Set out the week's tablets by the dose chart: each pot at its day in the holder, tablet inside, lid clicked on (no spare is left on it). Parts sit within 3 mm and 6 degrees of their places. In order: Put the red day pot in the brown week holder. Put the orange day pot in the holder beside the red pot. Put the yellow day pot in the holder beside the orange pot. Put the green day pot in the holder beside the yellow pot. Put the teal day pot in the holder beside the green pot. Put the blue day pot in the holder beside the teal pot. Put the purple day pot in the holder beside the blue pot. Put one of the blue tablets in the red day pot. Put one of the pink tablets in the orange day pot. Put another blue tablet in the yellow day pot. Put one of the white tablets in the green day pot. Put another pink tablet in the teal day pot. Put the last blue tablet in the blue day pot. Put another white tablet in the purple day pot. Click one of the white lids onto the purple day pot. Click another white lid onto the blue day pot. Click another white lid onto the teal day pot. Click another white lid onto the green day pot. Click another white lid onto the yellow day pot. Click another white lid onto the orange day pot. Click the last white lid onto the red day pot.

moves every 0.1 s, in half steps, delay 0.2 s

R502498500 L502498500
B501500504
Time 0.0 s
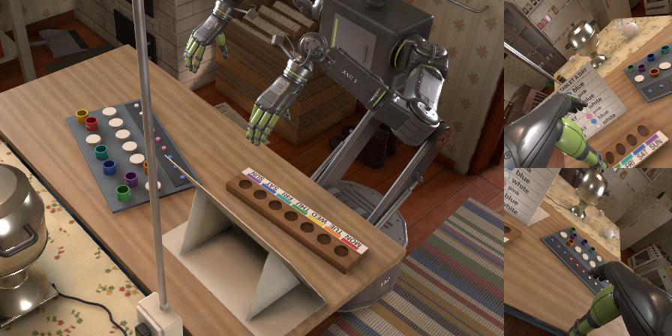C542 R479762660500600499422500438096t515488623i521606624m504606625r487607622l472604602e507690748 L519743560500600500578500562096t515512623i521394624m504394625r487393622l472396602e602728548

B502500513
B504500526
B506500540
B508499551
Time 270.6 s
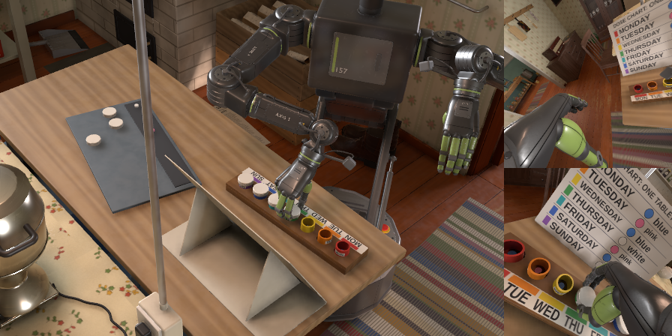C542 R538801546500600500429500430034t515522624i523570625m505572624r490543556l478542551e491745602 L622742539500600500527501596096t515512623i521394624m504394625r487393622l472396602e695731577

R502504499t500496500i500504500m500504500
Rt500492499i499508500m500508500r500499502l500499501
Rt500492500i500509501m500508501r500497503l501497503
Rt500496500i500505500m501503500r500498506l500498505
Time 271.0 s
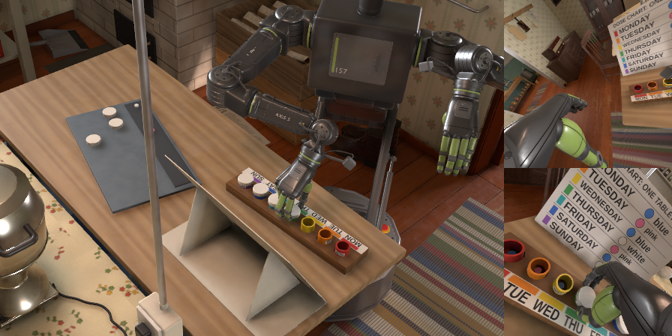C542 R538801546500600501429500430041t515519624i523573625m505576625r490543556l478542551e491745602 L622742539500600500527500596096t515512623i521394624m504394625r487393622l472396602e695731578

R500498498m501499500r500499504l500499503
R500490498t500501500l500500502
R500482498r500500502l500500502
R496474501
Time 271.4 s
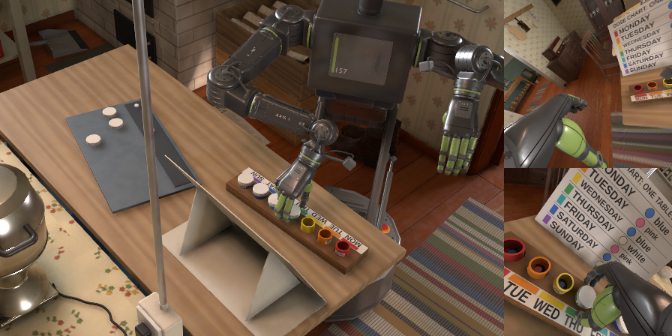C542 R538801546500600501429500430052t515513624i523580625m506580625r490540561l478539555e491745602 L622742539500600500527500596096t515512623i521394624m504394625r487393622l472396602e695731578

R486472507r500500502
R466480520500502500500r500500502l501500502
R444490533500504500500r500500502
R425498543500506500500r500500502e433488561
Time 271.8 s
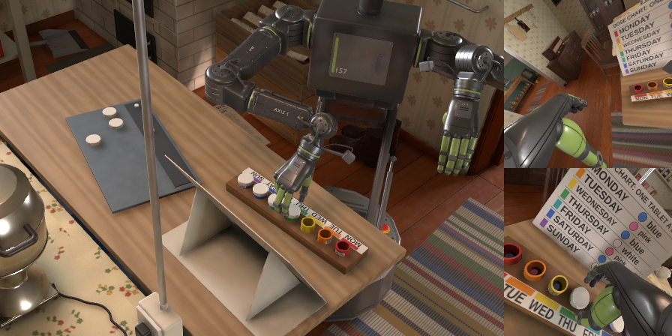C542 R535795548500600500429500430052t515513624i523580625m506580625r490540564l478539557e487742605 L622742539500600500527500596096t515512623i521394624m504394625r487393622l472396602e695731578

R415502551502506500500l500500501
R412502554502506500500
R412500554502506500500
R411500552500506500500
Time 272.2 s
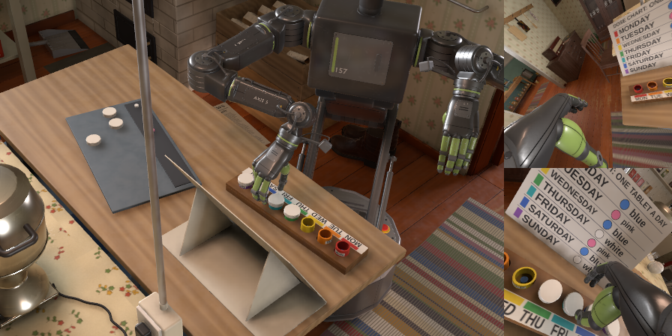C542 R518794558500600500426500433052t515513624i523580625m506580625r490540566l479539559e473741620 L621742539500600500527500596096t515512623i521394624m504394625r487393622l472396602e695731578

R411502552500506500500
R411502552502506500500e454488608
R409500549502506500500e464486609
R408500547502506500500e472490611
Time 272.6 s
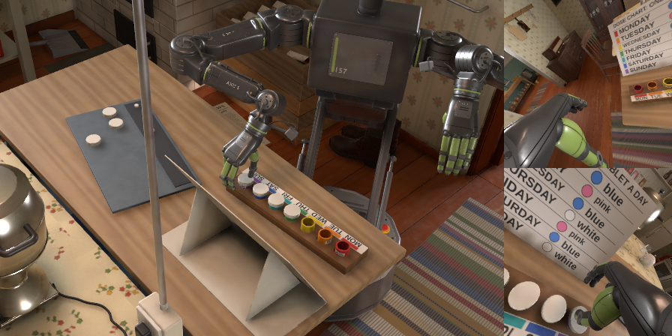C542 R498794571500600500423500436052t515513624i523580625m506580625r490540566l479539559e462740641 L622742539500600500527500596096t515512623i521394624m504394625r487393622l472396602e695731578

R408500547500506500500e480488612
R408500547500506500500
R408500547500506500500
R408502545500506500500
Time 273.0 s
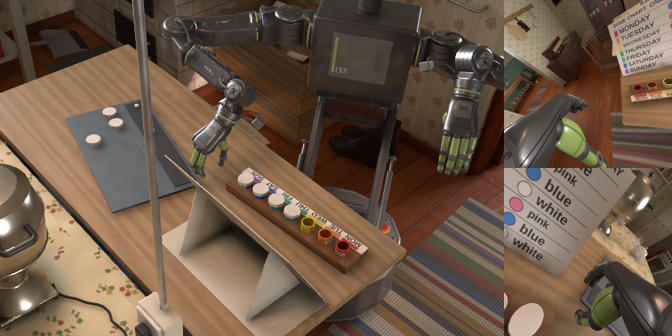C542 R478794582500600501420501440052t515513624i523580625m506580625r490540566l479539559e457737663 L622742539500600500527500596096t515512623i521394624m504394625r487393622l472396602e695731578

R408500545502506500500
R406500546502508500500
R406500544500508500500
R406500544500506502500
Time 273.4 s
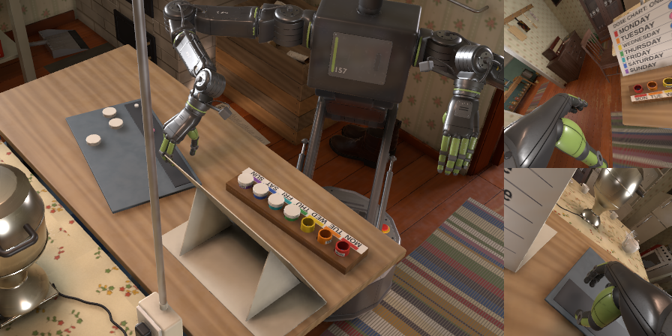C542 R457794592501600501417501444052t515513624i523580625m506580625r490540566l479539559e459736681 L622742539500600500527500596096t515512623i521394624m504394625r487393622l472396602e695731578

R406500544500506502500
R406500544500506500500
R406500544500506500500
R406500544500506502500
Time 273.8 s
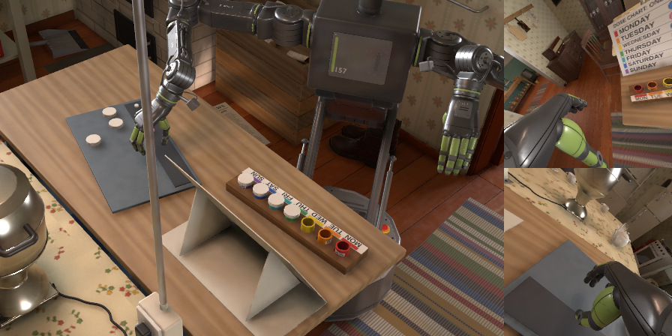C542 R436794603500600501415501448052t515513624i523580625m506580625r490540566l479539559e461735691 L622742539500600500527500596096t515512623i521394624m504394625r487393622l472396602e695731578

R406500544500506502500e507502522
R406500544500506500500e504504516
R409500543500506500500e500502506
R418500539500506502500e498500500
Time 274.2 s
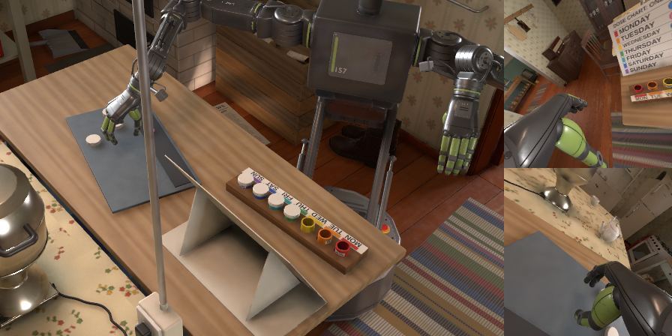C542 R415795613501600501413501451052t515513624i523580625m506580625r490540566l479539559e463735695 L622742539500600500527500596096t515512623i521394624m504394625r487393622l472396602e695731578

R432504532501506502500e499502496
R449510524
R465518516
R482520508
